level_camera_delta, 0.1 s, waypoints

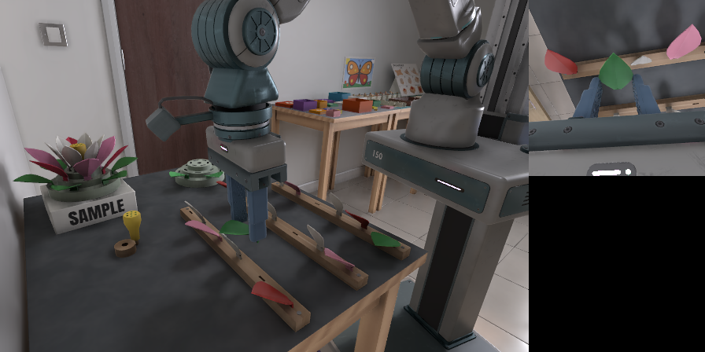R -17 202 345, 5 100 4, -54 0 84, 38. Base. Camera 1080, 1 37 93, 100 -2 0

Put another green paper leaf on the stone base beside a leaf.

R490488523500509500497 B500500499
